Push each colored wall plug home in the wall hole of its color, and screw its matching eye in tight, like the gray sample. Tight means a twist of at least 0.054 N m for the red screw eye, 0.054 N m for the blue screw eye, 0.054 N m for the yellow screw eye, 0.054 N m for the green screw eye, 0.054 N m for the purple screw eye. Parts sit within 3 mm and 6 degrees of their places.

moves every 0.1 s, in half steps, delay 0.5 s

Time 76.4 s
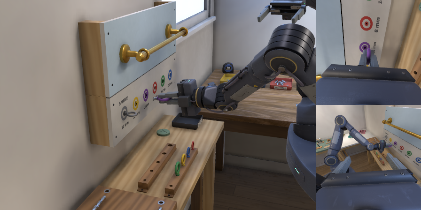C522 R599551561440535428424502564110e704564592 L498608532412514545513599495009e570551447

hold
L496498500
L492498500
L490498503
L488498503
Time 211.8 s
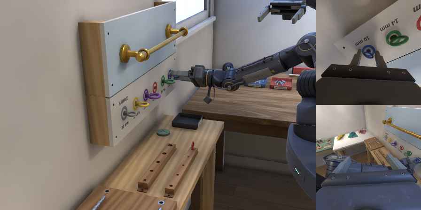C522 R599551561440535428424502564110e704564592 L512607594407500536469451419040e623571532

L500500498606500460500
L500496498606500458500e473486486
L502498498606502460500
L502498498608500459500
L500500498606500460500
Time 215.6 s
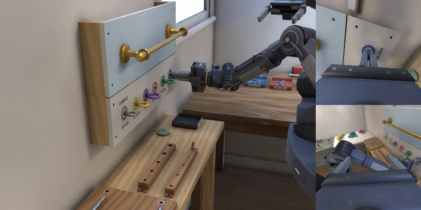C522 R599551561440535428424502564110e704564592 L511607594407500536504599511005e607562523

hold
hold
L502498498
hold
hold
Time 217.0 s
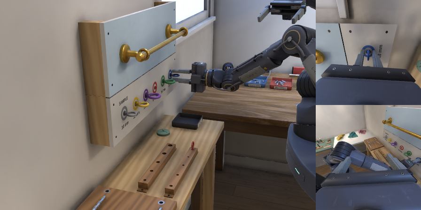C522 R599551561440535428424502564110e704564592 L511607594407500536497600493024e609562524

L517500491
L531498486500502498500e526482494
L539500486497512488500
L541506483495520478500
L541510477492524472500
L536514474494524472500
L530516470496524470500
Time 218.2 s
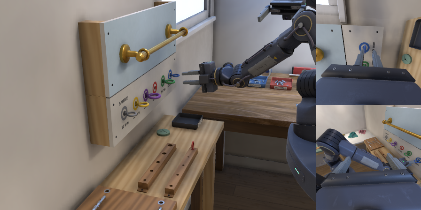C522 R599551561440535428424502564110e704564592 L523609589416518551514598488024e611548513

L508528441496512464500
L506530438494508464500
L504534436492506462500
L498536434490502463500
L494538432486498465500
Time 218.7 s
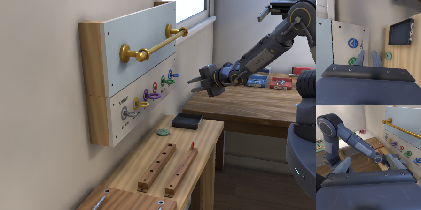C522 R599551561440535428424502564110e704564592 L529616577438544565542589479024e596538486

L494538436484494467500
L494538438480492469500
L492538440476492471500
L493536444474492474500
L493534450472490476500e498510536
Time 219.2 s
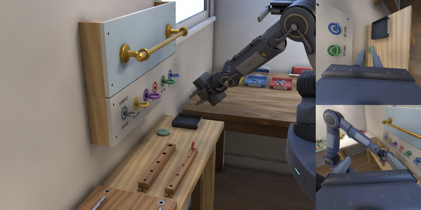C522 R599551561440535428424502564110e704564592 L530624562459564565565571472024e589538473

L493534454469490478500
L494532460469492480500
L496530466469492482500
L496528470469494482500
L500528474467496482500
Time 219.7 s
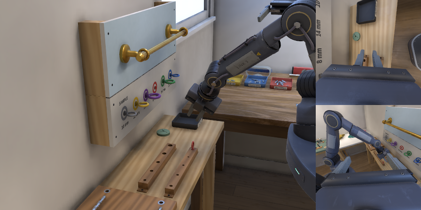C522 R599551561440535428424502564110e704564592 L528634546475584549583544466024e590538476

L501524478467496484500
L503518484473496488500
L504510492482498493500
L502504494492500496500
hold
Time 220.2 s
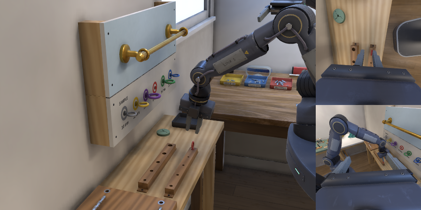C522 R599551561440535428424502564110e704564592 L526643536490597521592517464024e588543489

hold
L502500500500500500500
hold
L502502498
L502516498
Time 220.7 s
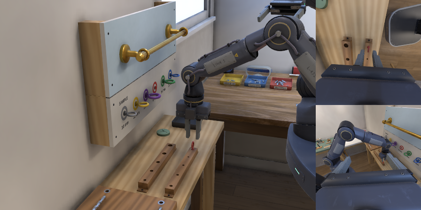C522 R599551561440535428424502564110e704564592 L527647533500600500593500464024e586550498

L502532498500502500500
L500538498
L500534498
L502524500
L502516498
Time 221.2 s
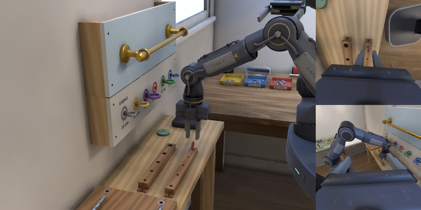C522 R599551561440535428424502564110e704564592 L527648533500600500593500464024e585551498

hold
hold
hold
L502498500500500500476
hold
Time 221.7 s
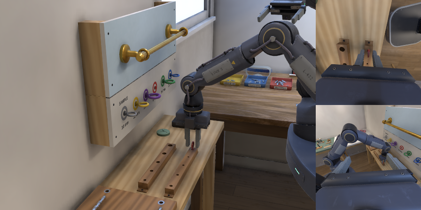C522 R599551561440535428424502564110e704564592 L527656533500600500593500463024e583554500

hold
hold
hold
hold
hold
hold
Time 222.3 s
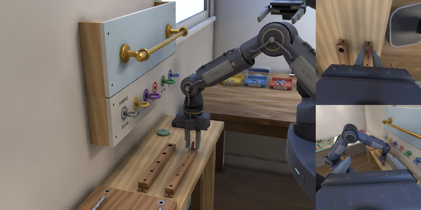C522 R599551561440535428424502564110e704564592 L527657533500600500593500463024e583555500

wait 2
L500480498
L500460498502500502500
L500450502512500505500
L498454506525500511500
L496460508533502514500
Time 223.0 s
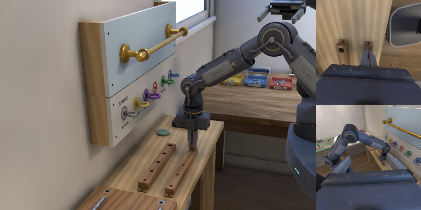C522 R599551561440535428424502564110e704564592 L527657533500600500593500463004e583555500

L495462510535504516500
L495460510535504518500
L495460512533506518500
L493460514533506520500
L491458515533508522500
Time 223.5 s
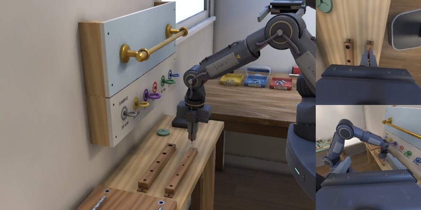C522 R599551561440535428424502564110e704564592 L526647534495599512593509464004e585548494

L491458515529508522500
L489456517528508524500
L487456519526508526500
L485456519524508529500
L483458519522506533500
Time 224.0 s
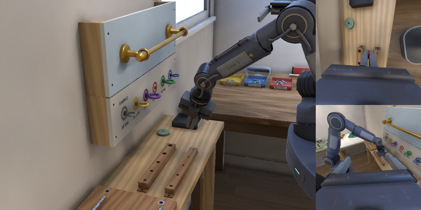C522 R599551561440535428424502564110e704564592 L524637538480589542587536466004e587540478

L483458519518502535500
L481458517514498535500
L479460517510496537500
L479466517508492538500
L479468515506488536500
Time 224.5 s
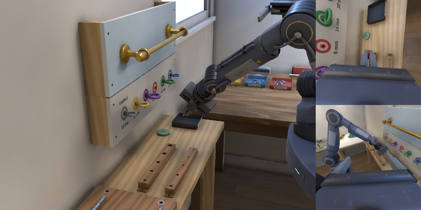C522 R599551561440535428424502564110e704564592 L520625544462567564570566472004e583539458

L479470513504484534500
L479474511504482534500
L479478509504478534500
L476478507504476532500
L478480507506476530500
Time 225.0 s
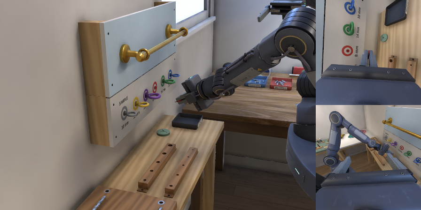C522 R599551561440535428424502564110e704564592 L515616548443547567548586481004e579543453

L478484503506476530500
L480486503508474528500
L480486501508474526500
L484490499507478522500
L490494499505486516500
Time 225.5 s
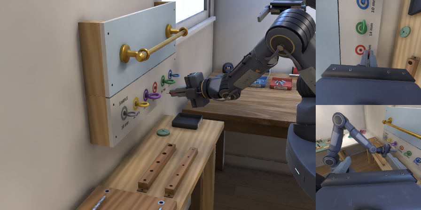C522 R599551561440535428424502564110e704564592 L508610552418522554521598492004e576545465

L496498498
L500496498500498502500
hold
hold
L496500498
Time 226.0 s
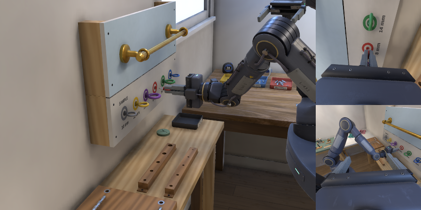C522 R599551561440535428424502564110e704564592 L503607552407501537501600500004e573551477

L490500501
L488500503
L488498503
L486498503
L486498503
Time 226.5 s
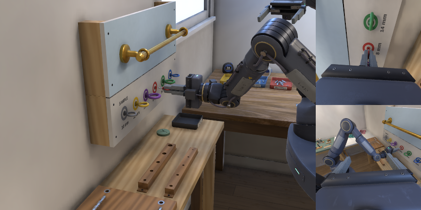C522 R599551561440535428424502564110e704564592 L503607553407500536500600500004e573552478

L490498503
hold
hold
hold
L498500498459500517500
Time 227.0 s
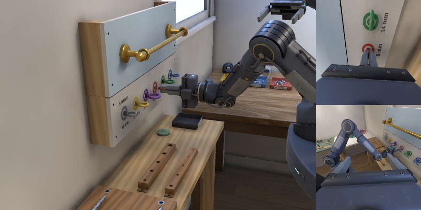C522 R599551561440535428424502564110e704564592 L499607554407500536500600499004e572553478

L498500498414500533500
L500500498392498541500
L500500498392500543500
L500500498394500540500
L500500498392500541500e551486553
L498500498392500541500
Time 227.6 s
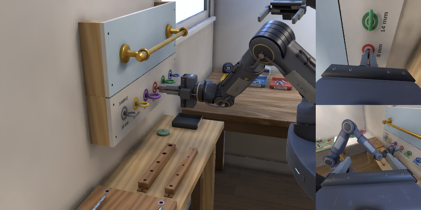C522 R599551561440535428424502564110e704564592 L499607554407500536496599490004e572553480

L498500498392500541500
L498500498394500540500
L500500498394500540500
L498500498394500540500
L498500500392500543500
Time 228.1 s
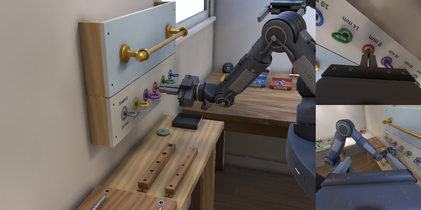C522 R599551561440535428424502564110e704564592 L499607554407500536467540414004e584548492

L498500500394500540500
L500500498392500541500
L500500498396500540500
L498500500396500540500
L498500500394500540500
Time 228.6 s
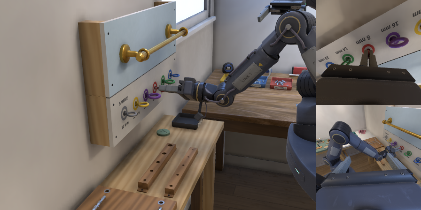C522 R599551561440535428424502564110e704564592 L498607554407500536471440426004e598548506

L500500498394500540531
L498500498394500542500
L498500498408500536500
L500500498480500507500
L500500498561500476500
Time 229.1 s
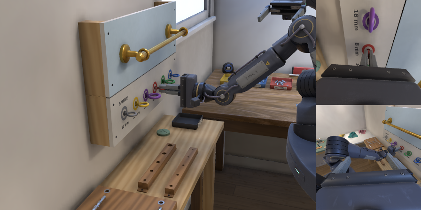C522 R599551561440535428424502564110e704564592 L498607554407500536504401511004e613557522

L498500498600500462500
L500500498606500460500
L502498498606500460500
L502498498606500460500
L500498498606502460500
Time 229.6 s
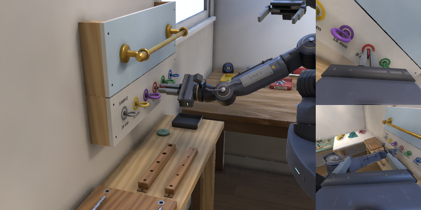C522 R599551561440535428424502564110e704564592 L498607554407500536528438573015e623571532

L500498498606502460500
L500498498606500460500
L502498498606500460500
L502498498606500460500
L500500498604502460500
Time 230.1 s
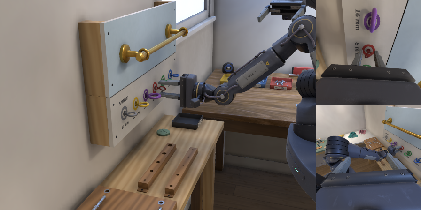C522 R599551561440535428424502564110e704564592 L498607554406500535495401488035e609555518

L500500498604502460500
L500498498608500459500
L502498498608500459500
L502498498608500459500
L502500498604502460500
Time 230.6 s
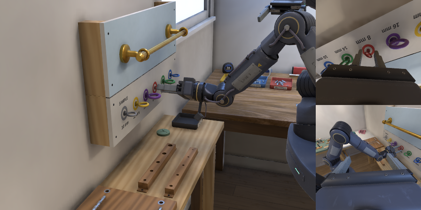C522 R599551561440535428424502564110e704564592 L498607554406500535467461414035e594548502

L502500498608502459500
L500498498606500460500
L502500498604500460500e464524462
L502498498608500459500
L502498500606500462500
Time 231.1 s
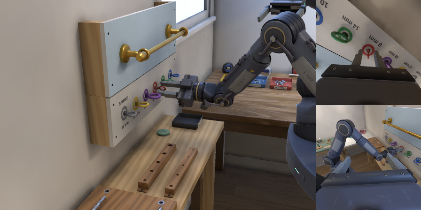C522 R599551561440535428424502564110e704564592 L498607554406500535472559425035e581549489

L500498498608500459500
L500500498608500459500
L502500496608500459500
L502498498606500462500
L502498498606502462500
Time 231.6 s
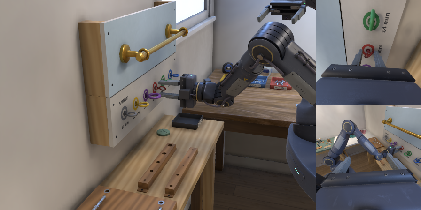C522 R599551561440535428424502564110e704564592 L498607554407500536504599510035e570555477

L502498498606500462465
L502498498608500459500
L502498498598500462500
L500498498563500476500
L502498498522500493500
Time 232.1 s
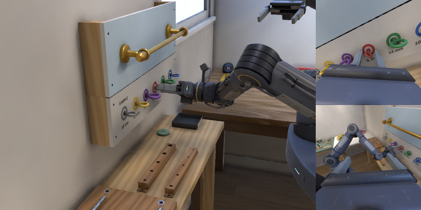C522 R599551561440535428424502564110e704564592 L498607554406500535533539586035e559567466

hold
hold
hold
hold
L502500498457500517500e513460513
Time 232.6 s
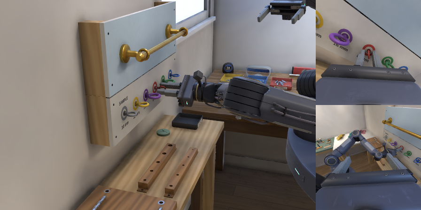C522 R599551561440535428424502564110e704564592 L498607554407501536531451582015e551583459

L502500498414500533500
L502500498394500540500
L502500498392500541500
L502500498394500540500
L502500498394500540500
L502500498392500541500
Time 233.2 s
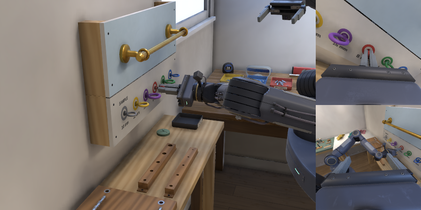C522 R599551561440535428424502564110e704564592 L498607554407500536533461586004e552580460

L502500498394500540500
L502500498394500540500
L502500498394500538500
L502500498392500541500
L502500498396500540500
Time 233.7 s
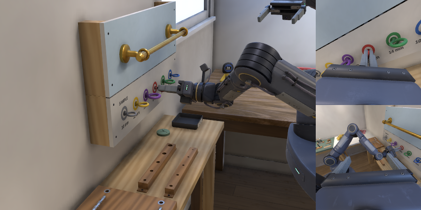C522 R599551561440535428424502564110e704564592 L498607554407500536526568569004e564561471

L502500498396500540500
L502500498394500540500
L502500498392500541500
L502500498396498540500
L502500498394500540500e553492553
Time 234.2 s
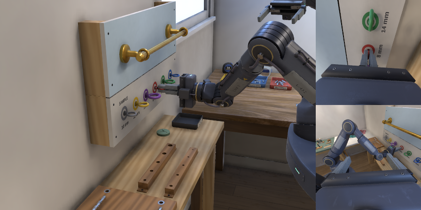C522 R599551561440535428424502564110e704564592 L498607554407500536491597479004e574552482

L502500498392500541500
L502500498394500540500
L502500498394500540500
L502500498392500541500
L502500498394498540500
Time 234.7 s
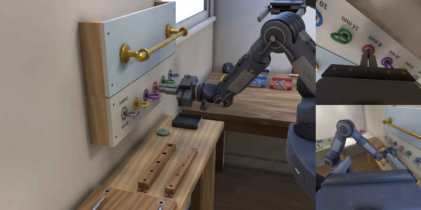C522 R599551561440535428424502564110e704564592 L498607554407499536466530411004e586548495

L502500498394500540500
L502500498396500540500
L502500498392500543500
L502500498394500540500
L502500498394500540500
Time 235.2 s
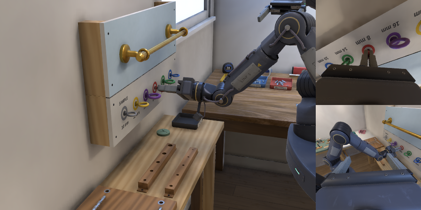C522 R599551561440535428424502564110e704564592 L497607554407500536471440425004e597549506

L502500498396500540531
L502500498394500540500
L502500498408500536500
L502500498482500507500
L502500498559500478500
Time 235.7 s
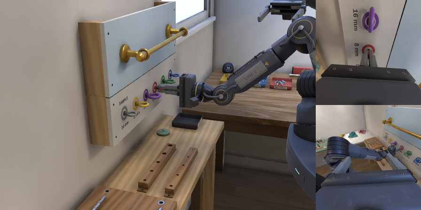C522 R599551561440535428424502564110e704564592 L497607554407500536508403521004e615561525

L500498498600500462500
L500498498608500459500
L500498498608500459500
L502498498606500460500
L502498498608502459500
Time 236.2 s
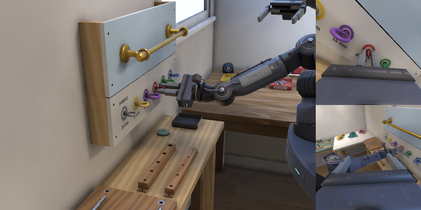C522 R599551561440535428424502564110e704564592 L498607554407500536526432568030e620568530

L502498498606502460500
L500498498606500458500
L500498498606500460500
L500500498606500460500
L500500498604502460500
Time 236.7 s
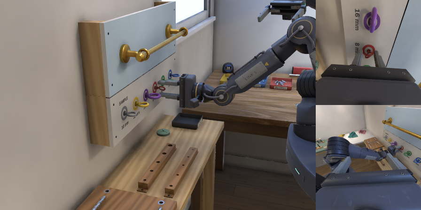C522 R599551561440535428424502564110e704564592 L497607554406500535496401489035e609555519

L502498498606502460500
L502498498608502459500
L502500498606500460500
L500498498606500460500
L500498498606500460500
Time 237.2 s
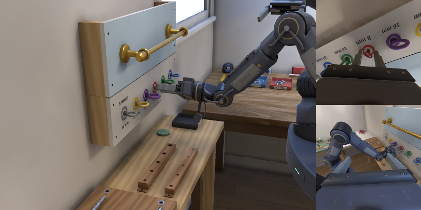C522 R599551561440535428424502564110e704564592 L497607554406500535468461414035e594548503

L500498498608500459500
L502500498608502459500
L502500498606502460500
L502500498608500459500
L502498498606500462500
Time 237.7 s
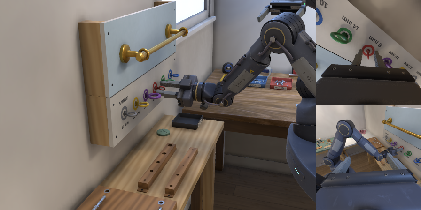C522 R599551561440535428424502564110e704564592 L498607554407500536472560425035e581549489

L502498498606500462500
L502500498608500459500
L502498498604500460500
L500498498606500460500e466546464
L502498498606502462500
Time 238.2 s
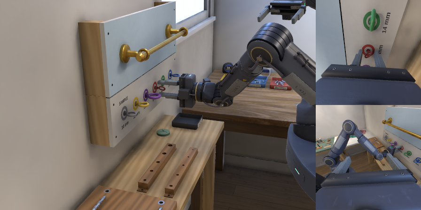C522 R599551561440535428424502564110e704564592 L497607554407501536505599511035e569555477

L502498498606500462465
L502500498606500460500
L500498498598500462500
L500498496563500476500
L502498498524500493500
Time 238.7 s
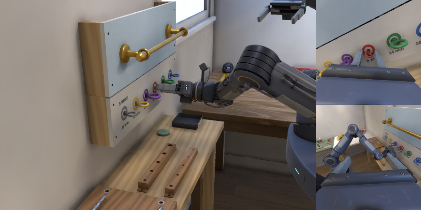C522 R599551561440535428424502564110e704564592 L497607554407501536534530589035e557570465

hold
hold
hold
hold
L502500498455500517500
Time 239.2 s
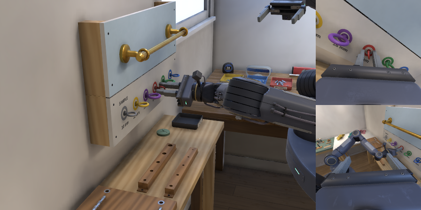C522 R599551561440535428424502564110e704564592 L497607554407501536531451582017e551583459

L502500498412500533500
L502500498392500541500
L502500498392500541500
L502500498396500540500
L502500498394500540500
L502500498394500540500
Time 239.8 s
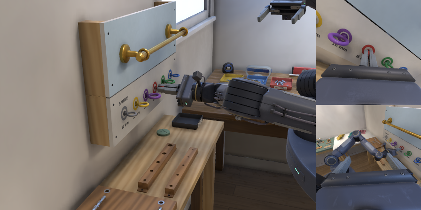C522 R599551561440535428424502564110e704564592 L497607554407500536534470589004e554577461

L502500498394500540500
L502500496394500540500
L502500496394500540500
L502500496394500540500
L502500496396498538500
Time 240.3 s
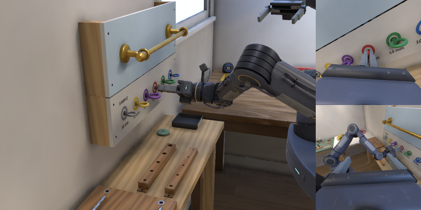C522 R599551561440535428424502564110e704564592 L497607555407500536526568568004e563561471

L502500498394498540500e547472549
L502498498392500541500
L502498498392500541500
L502498498392500541500
L502498498394500542500
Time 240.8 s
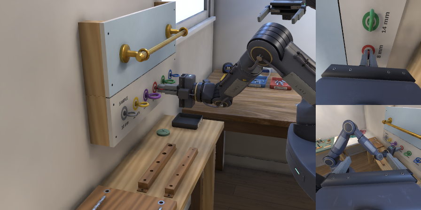C522 R599551561440535428424502564110e704564592 L497607555407500536495599489004e571554480

L502498498394500540500
L502498498392500543500
L502498498394500540500
L502498498396500540500
L502498498396500540500e558518561
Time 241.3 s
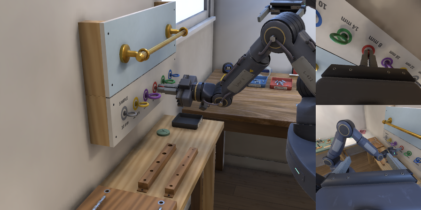C522 R599551561440535428424502564110e704564592 L497607555407500536467539414004e583548492

L502500498394500542500
L502500498392500543500
L502500498396500540500
L502500498396500540500
L502500498396500540500
